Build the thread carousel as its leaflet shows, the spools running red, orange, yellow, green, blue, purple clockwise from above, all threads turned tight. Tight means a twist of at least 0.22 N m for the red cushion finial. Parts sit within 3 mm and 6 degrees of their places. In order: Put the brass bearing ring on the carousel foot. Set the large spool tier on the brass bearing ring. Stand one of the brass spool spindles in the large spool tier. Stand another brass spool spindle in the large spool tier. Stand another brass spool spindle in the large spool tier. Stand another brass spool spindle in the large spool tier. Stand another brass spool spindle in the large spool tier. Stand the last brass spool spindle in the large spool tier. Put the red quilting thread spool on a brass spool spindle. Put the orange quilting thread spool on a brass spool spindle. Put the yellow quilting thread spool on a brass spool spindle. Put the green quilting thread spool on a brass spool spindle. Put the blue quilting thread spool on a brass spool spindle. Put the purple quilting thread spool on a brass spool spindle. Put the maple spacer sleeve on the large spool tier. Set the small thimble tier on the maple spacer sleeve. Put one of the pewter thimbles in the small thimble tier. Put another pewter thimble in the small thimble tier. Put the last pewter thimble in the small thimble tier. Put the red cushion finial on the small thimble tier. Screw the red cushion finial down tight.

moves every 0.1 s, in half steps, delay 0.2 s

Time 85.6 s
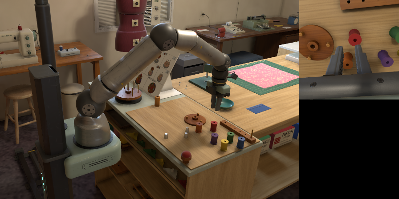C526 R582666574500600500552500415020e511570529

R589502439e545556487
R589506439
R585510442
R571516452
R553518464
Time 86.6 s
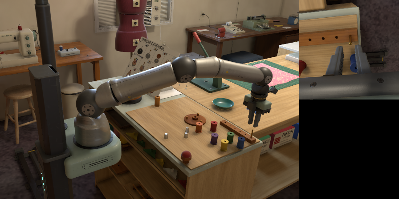C526 R617672550500600500552500415020e531600525

hold
hold
hold
R502514501
R504528501
R504534501
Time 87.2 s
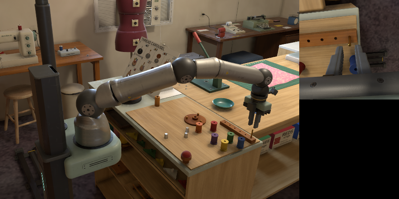C526 R617673550500600500552500415020e531600525

R502528501
R500524500
R500518500
R500510500
R498504499
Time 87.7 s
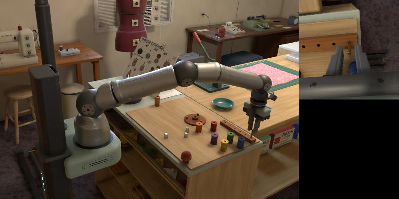C526 R618680550500600500552500415020e532603525

hold
hold
R502500501500500500480
hold
R500500500
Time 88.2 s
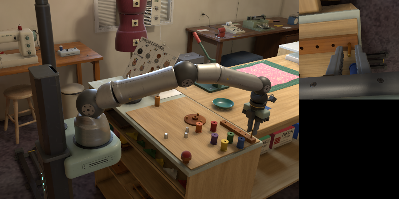C526 R618682550500600500552500415020e532603525

hold
hold
hold
R500474500
R499450502
R491440506
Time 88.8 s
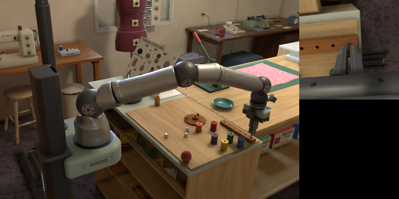C526 R618682550500600500552500415005e533604525

R477446513
R451458530
R425474546e460422492
R410486555e455422496
R406494557e453430505
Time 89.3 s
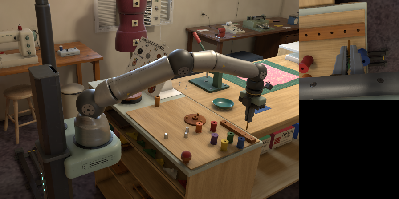C526 R610668554501600500552500415005e527592525

R406498560e454440510
R406500560e457446514
R406498557
R405498559
R404498560
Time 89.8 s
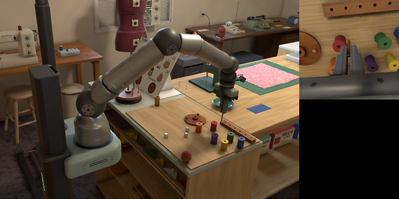C526 R584667570501600500552500415005e514573526

R408500558
R408500558
R406498560
R405498559e464476521
R406498557
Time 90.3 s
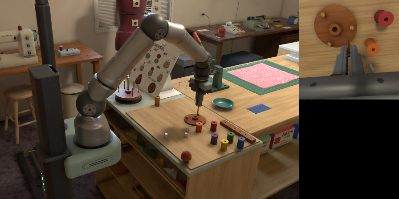C526 R558667587501600500552500415005e502562533

R409500557
R408498558
R405500559
R405500559
R406498560
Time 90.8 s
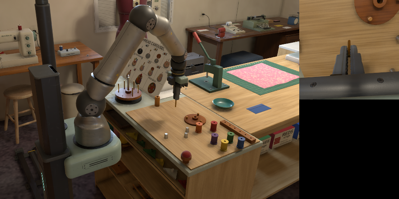C526 R532666603501600500552500415005e492556540

R408498558
R406500557e481498528
R408498558
R408498558
R406500560
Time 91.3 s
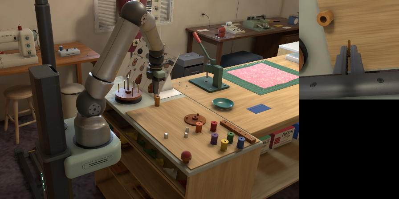C526 R506666619500600500552500415005e484553549

R406500557
R406500557
R409502557
R414506556
R428508546
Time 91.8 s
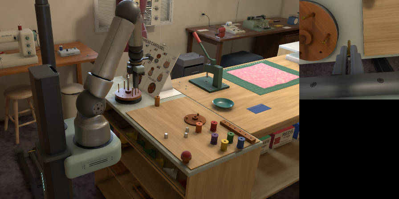C526 R478666636500600500552500415005e476555562

R443512534
R463516523
R478516514
R491512506
R497508501
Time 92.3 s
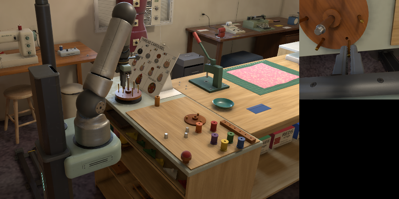C526 R464669645500600500552500415005e473558571

R500504500
hold
hold
R502510501
R502518501e512510508
R500520500
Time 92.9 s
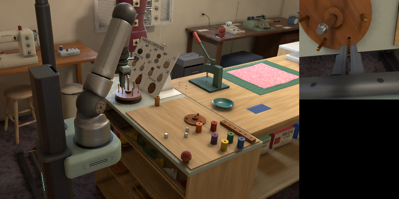C526 R464671645500600500552500415005e473559572

R500518500
R500516500
R500512500
hold
hold
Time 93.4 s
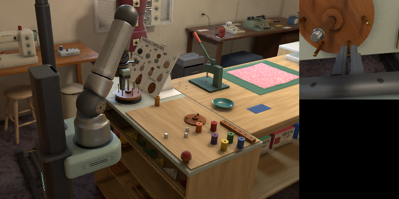C526 R464676645500600500552500415005e475562574

R500500500500500500512
hold
hold
hold
R500496500
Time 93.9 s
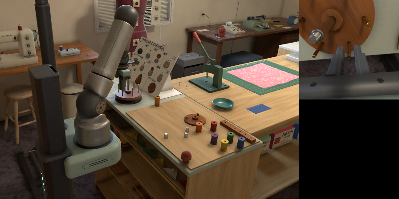C526 R464676645500600500552500415017e475562575

R500478500
R501460498
R512456493
R526460484499500502527
R550474469
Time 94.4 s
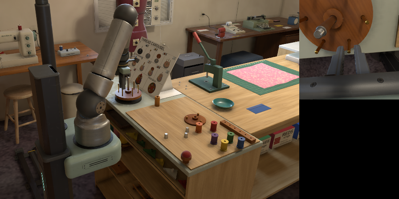C526 R464672645500600500552500415017e474560572

R573488453
R585498446
R589504444
R589506444
R589506444e525496459
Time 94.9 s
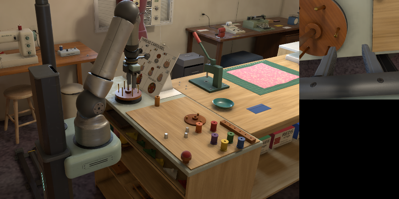C526 R479666636500600500552500415044e477555561

R587506443e527498460
R589506444e525498464
R590504442e524500468
R590506442e526504469
R589506444e527506470
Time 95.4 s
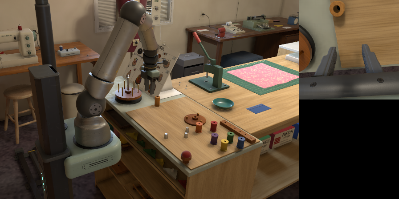C526 R506667618499600500552500415044e485554549

R589506444e527508470
R589504444e529510471
R589504444e532512471
R589506444
R589506444
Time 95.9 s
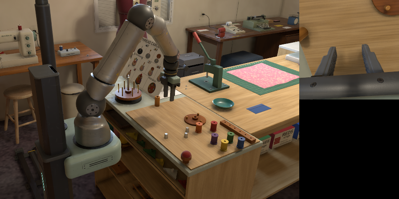C526 R528669604499600500552500415044e491556542

R589506444
R589506444
R589506444
R589506444
R585510446e541532472
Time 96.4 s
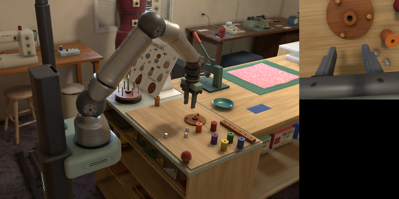C526 R553670589499600500552500415044e501561535

R578514452
R564518459
R547520469
R527522482
R514520490
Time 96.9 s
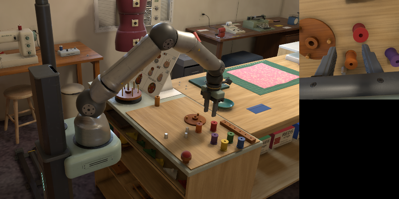C526 R575673575499600500552500415044e511570529

R507514497
R503508499
hold
hold
hold
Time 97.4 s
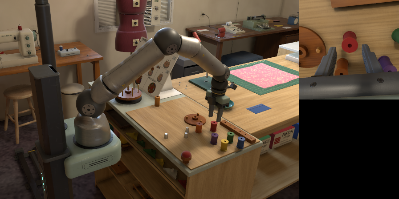C526 R579678572500600500552500415044e515573528

R499518502
R500534500
R500534500
R500524500
R500516500
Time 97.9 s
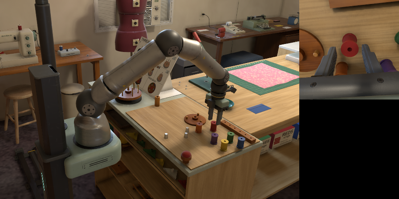C526 R579683572499600500552500415044e516575529

hold
R500502500
R500500500501500498460
R500502500500500500460
R500500500500500500460
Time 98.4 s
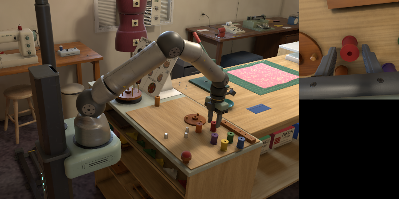C526 R579685572500600500552500415044e517577529

R502500501500500500490
R500500500500500500490
R500500500500500500490
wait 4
R496478502
R488454507
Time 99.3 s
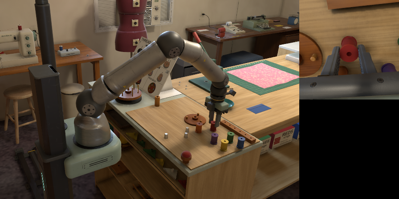C526 R579685572500600500552500415030e517576529

R465444523
R442448540
R424458552e455458513
R415468554
R414476556
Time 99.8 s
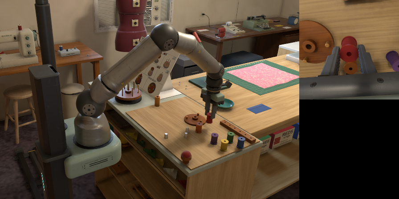C526 R572675577500600500552500415030e510569530

R412478559
R412480559
R412482559
R412482559
R410480558
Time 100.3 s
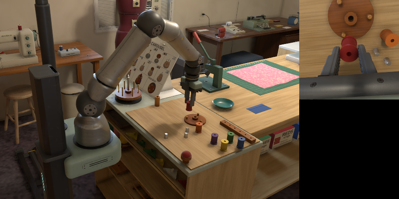C526 R548668593500600500552500415030e497559536

R410480558
R412482559e469488520
R412482559e474490521
R413482557e473490523
R412482559
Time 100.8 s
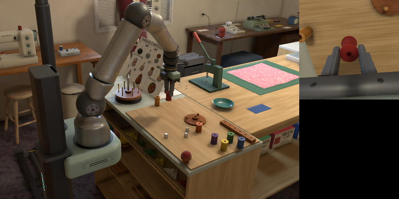C526 R521662610500600500552500415030e485553544

R412482559
R412480559
R412480559
R412482559
R413484557
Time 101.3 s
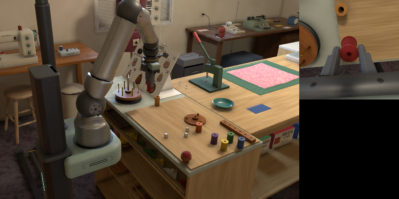C526 R499657625500600500552500415030e479552550

R416484557
R420486554
R431492545e493512532
R448496535
R464500524
